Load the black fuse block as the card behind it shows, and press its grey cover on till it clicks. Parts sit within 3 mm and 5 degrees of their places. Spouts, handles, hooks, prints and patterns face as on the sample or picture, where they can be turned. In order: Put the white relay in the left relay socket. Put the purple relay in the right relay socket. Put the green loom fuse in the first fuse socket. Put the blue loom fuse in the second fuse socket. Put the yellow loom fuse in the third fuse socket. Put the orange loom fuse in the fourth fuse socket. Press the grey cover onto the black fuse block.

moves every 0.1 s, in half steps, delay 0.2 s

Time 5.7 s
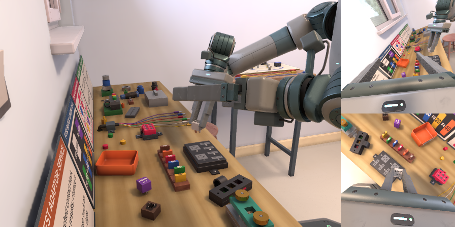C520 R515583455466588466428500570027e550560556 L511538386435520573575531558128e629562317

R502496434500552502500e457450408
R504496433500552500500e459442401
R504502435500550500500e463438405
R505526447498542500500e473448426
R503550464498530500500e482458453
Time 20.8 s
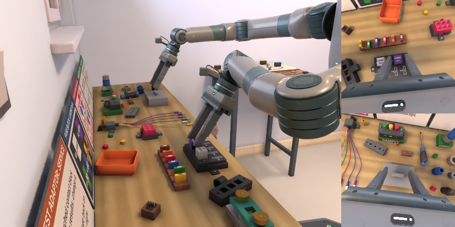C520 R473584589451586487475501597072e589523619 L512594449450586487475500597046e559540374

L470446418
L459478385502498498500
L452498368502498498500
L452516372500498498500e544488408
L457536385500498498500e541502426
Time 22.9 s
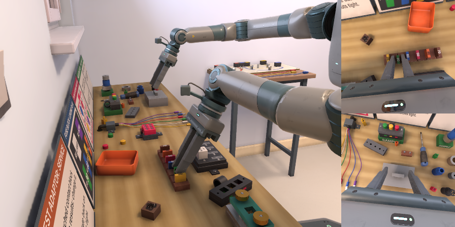C520 R473585588451586487475501597072e589523619 L499599417453587487474501597022e570539350

hold
L502498498
L502492498
L502464498
L504432500
L519412508
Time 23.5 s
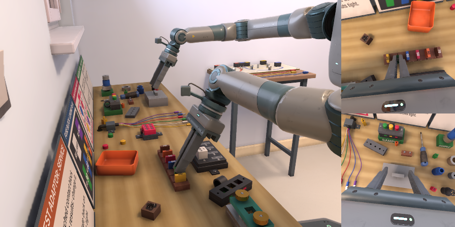C520 R473585588451586487475501597072e589523619 L499599417453587487474501597008e570539350

L540414518
L572440538e487472509
L599468553
L618488563
L622502565e479504536
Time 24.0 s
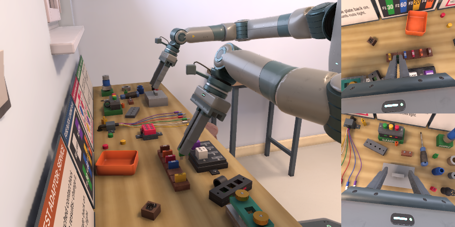C520 R473585588451586487475501597072e589523619 L506585421452587487474500597008e568532351

L601528553e481502534
L572552536e488512525
L540550518
hold
L508510501
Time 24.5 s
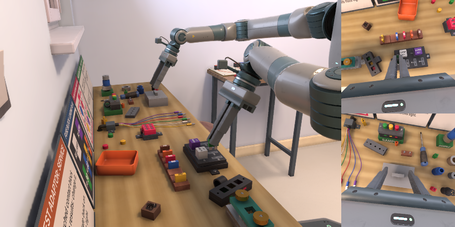C520 R473585588451586487475501597072e589523619 L524587432452587487475500597008e565533356

hold
hold
hold
L502508500
L504518500
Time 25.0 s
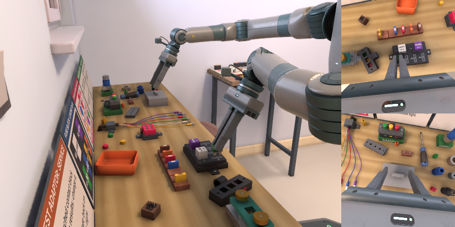C520 R473585588451586487475501597072e589523619 L527591433453587487474500597008e565534357

L504526500
L504530500
L504534500
L504538500502502498500
L504532500
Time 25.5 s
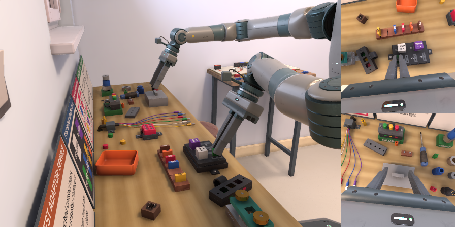C520 R473585588451586487475501597072e589523619 L526595433452587487474500597008e566537357

hold
hold
hold
L504510500
L504498500
L504496500
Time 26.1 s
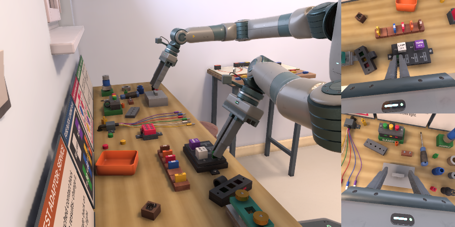C520 R473585588451586487475501597072e589523618 L526596433451586487475500597008e566538357

L506494499
hold
hold
hold
hold
L504494500500500498514
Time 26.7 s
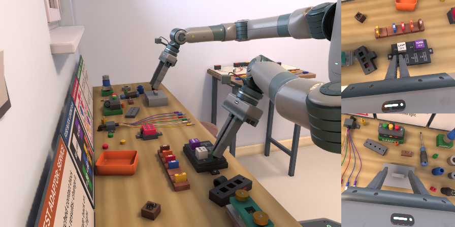C520 R473585588451586487475501597072e589523619 L526596433452587488475500597008e566538356

hold
hold
hold
L496480498
L488442495e490460499
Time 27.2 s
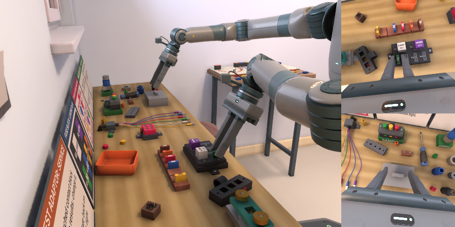C520 R473584588451586487475501597072e589523619 L527596433453587487475500597022e566538357

L461426490e489446493
L426442479e493452491
L395472471500498500500e497468490
L374492465e498482496
L376510465e496494504
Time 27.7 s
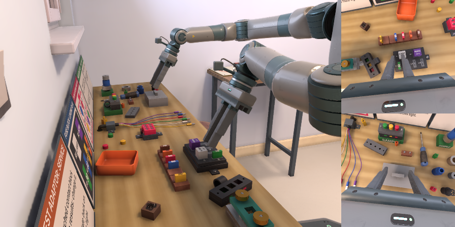C520 R473585588451586487475501597072e589523619 L519587431453587487475501597022e565531356

L389530470e497508508
L417540475500500504500
L452530484
hold
hold
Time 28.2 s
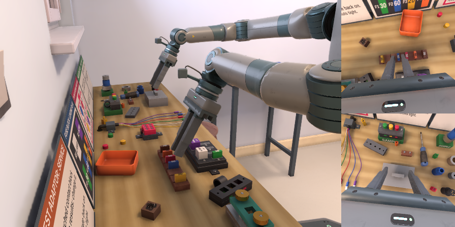C520 R473585588451586487475501597072e589523619 L497591425454588487474501597022e564530356

hold
L502500500
hold
hold
hold
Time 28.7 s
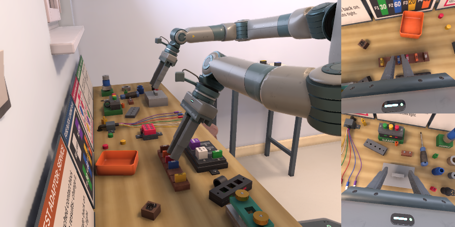C520 R473585588451586487475501597072e589523619 L495592425452587487474500597022e564531357

L502500500
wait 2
L500514500
L500528498
L500540498
L502538498
L502524498
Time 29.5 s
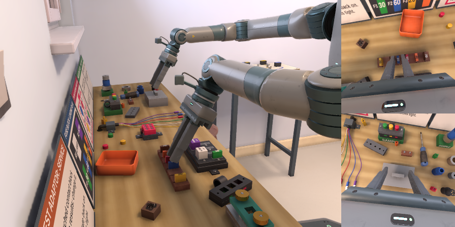C520 R473585588451586487475501597072e589523619 L495596425453587487474500597022e565533357

hold
L502502500
L502500500500502500478
hold
hold
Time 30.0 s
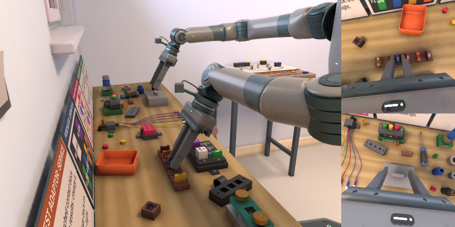C520 R473585588451586487475501597072e589523619 L495599425452587487474500597022e565535357

hold
L502492498
L502464498
L506430499
L523412510
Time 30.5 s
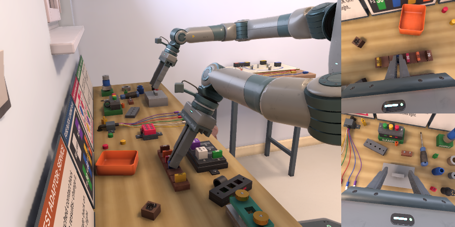C520 R473585588451586487475501597072e589523619 L495599425453587487475500597008e565535357

L546414520e488456505
L578440539e489472511
L605468553e488492521
L626490563e485508534
L628504563e484520542
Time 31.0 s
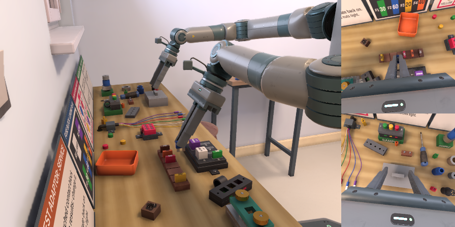C520 R473585588451586487475501597072e589523619 L505584430452587488475500597008e563528358

L607528550e488532541
L578552537
L544548518
L521530508
L508510501
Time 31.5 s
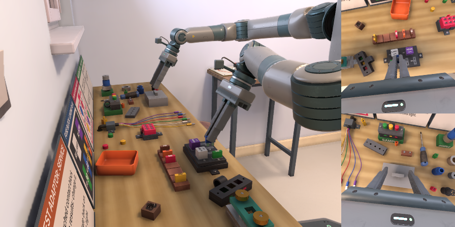C520 R473585588451586487475501597072e589523619 L523589440452587487475500597008e561532363

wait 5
L502498498
hold
hold
L502506498500498500500
L502514496
L502524498
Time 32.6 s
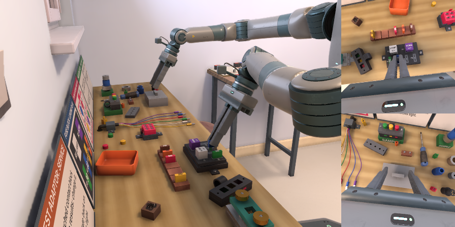C520 R473585588451586487475501597072e589523619 L525592441452587487475500597008e562535364

L502530498
L502532498
L502534498
L502530498
hold
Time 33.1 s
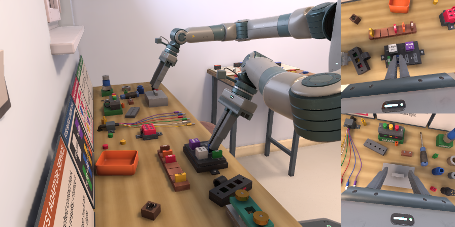C520 R473585588451586487475501597072e589523619 L525595441452587487474500597008e562537365

hold
hold
L502508498
L502496498
L502494498
L502492498
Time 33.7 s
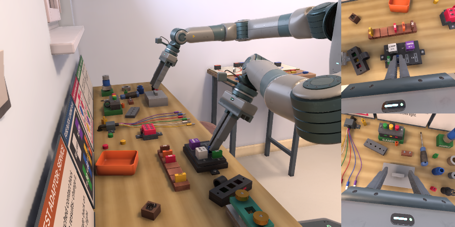C520 R473585588451586487475501597072e589523618 L525596441452586487474500597008e562538365

hold
hold
hold
hold
L502492498500500502514
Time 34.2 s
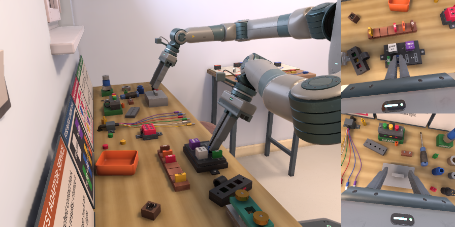C520 R473585588451586487475501597072e589523619 L525596441453587487474500597008e562538364

hold
hold
hold
L500480496
L495444490e491456493
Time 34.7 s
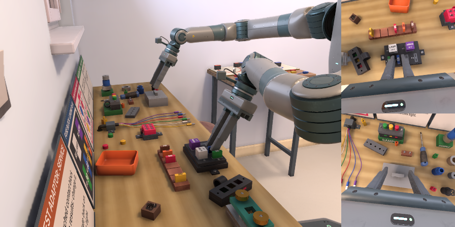C520 R473585588451586487475501597072e589523619 L525596440452587487474500597022e562538364

L479426470e493418472
L458442442e507418447
L438470415e524444432
L427492400e535470424
L420498395500498500500e538482428
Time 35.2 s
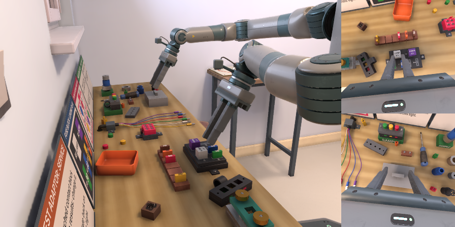C520 R473585588451586487475501597072e589523619 L520586435452587487474500597022e562528361

L420500395e538488434
L425512400e535496445
L434530414
L452538434
L474530460
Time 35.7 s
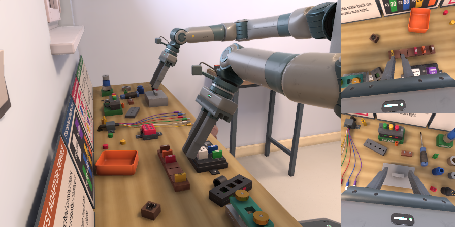C520 R473585588451586487475501597072e589523619 L504587415453587487474500596022e569523347

L490514481
hold
hold
L500516500
L500532500502502500500
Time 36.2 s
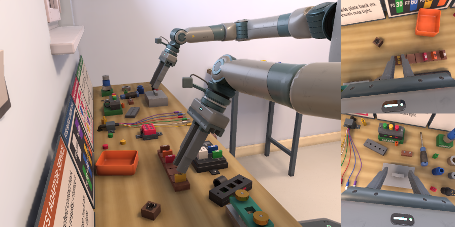C520 R473585588451586487475501597072e589523619 L499592408453587487474500596022e572526343

L500542498
L502538498
L502526498
hold
hold
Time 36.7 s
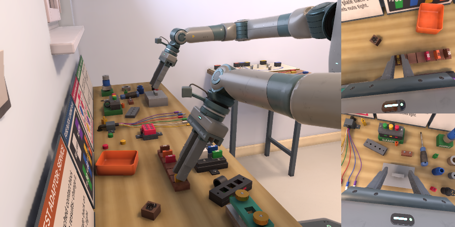C520 R473585588451586487475501597072e589523619 L499599408453587488474500597022e573530343

L502500500500500500478
hold
hold
hold
L502494498
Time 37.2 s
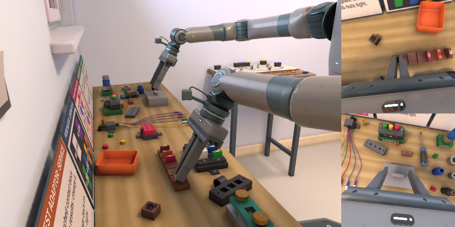C520 R473585588451586487475501597072e589523619 L499599408453587488474500597008e573530343

L502468498
L504440500
L509418507e490454501
L516414521e485452509
L533434549e474466528
L547460578e464484549
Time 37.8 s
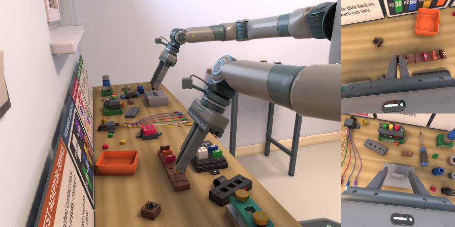C520 R473585588451586487475501597072e589523619 L500591409453587488474500597008e573526342

L559484597e458498564
L566494604
L568498608
L570500608
L568500610
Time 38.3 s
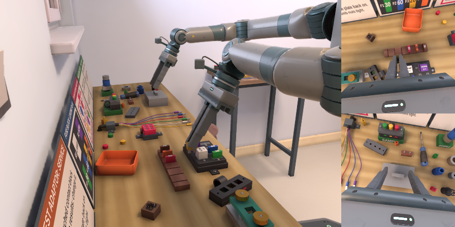C520 R473585588451586487475501597072e589523619 L509584426452587487474500597008e566522351

L566504604
L552526582
L535550553
L520548524
L509530509
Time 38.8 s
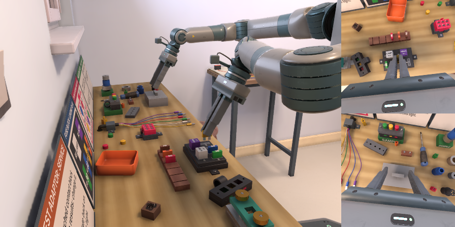C520 R473585589451586487475501597072e589523619 L521586446453587487474500597008e558526369

hold
hold
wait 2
L502506498
L502514498498500502500
L502524496e500508504
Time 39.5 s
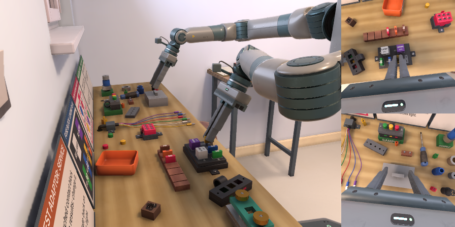C520 R473585588451586487475501597072e589523619 L523592449453587488474500597008e558531372

L502528498
L502532498
L504536500
L504532500
hold
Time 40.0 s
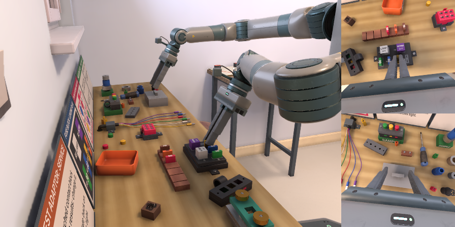C520 R473584588451586487475501597072e589523619 L523595448451586487474500597008e558532372

hold
hold
L504508500
L504496500
L504494500
L504492500
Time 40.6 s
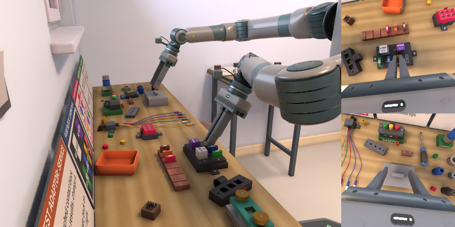C520 R473585588451586487475501597072e589523618 L522596448451586486474500597008e558533373

hold
hold
hold
hold
L504492500500500500514
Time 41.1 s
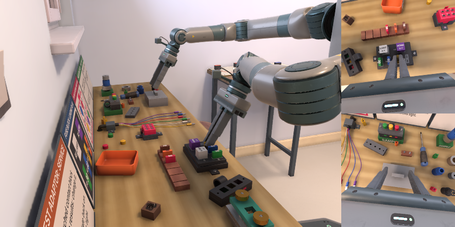C520 R473585588451586487475501597072e589523619 L522596448452587487474501597008e558533372

hold
hold
hold
L496480496
L485444493
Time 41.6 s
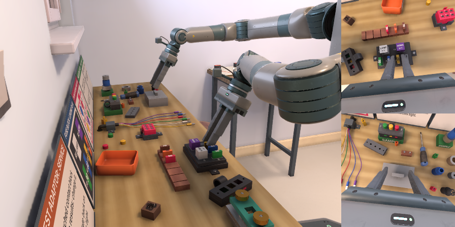C520 R473584588451586487475501597072e589523619 L523595448452587487474501597022e558532373

L459428488
L424444481
L393472474e499468488
L373492470500498502500e498476496
L375510469e498492502
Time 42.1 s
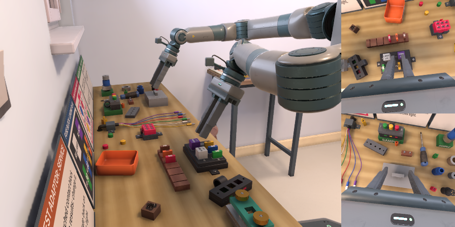C520 R473585588451586487475501597072e589523619 L515586447452587487474501597022e557527371

L387532472
L418538477
L453530486
hold
hold
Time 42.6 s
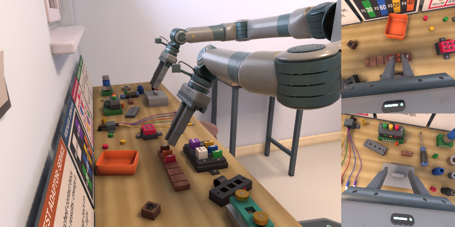C520 R473585588451586487475501597072e589523619 L492590441452587486473501596022e557526372

hold
hold
L502500498
L502502498
L502516498500502502500
L500532500
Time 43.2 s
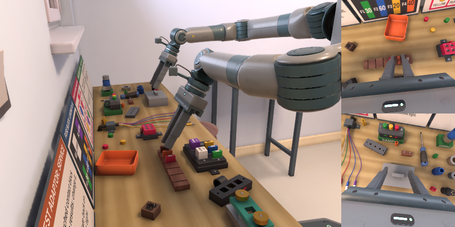C520 R473585588451586487475501597072e589523619 L491592441452586486474501596022e557527372

L502540500
L500538500
L502524500502500500500
hold
L502502498
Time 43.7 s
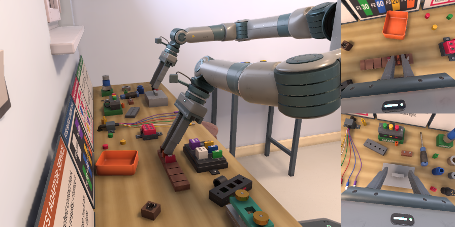C520 R473585588451586487475501597072e589523619 L491598441451586487474500597022e558531372

L502500498500500500478
hold
hold
hold
L502492500
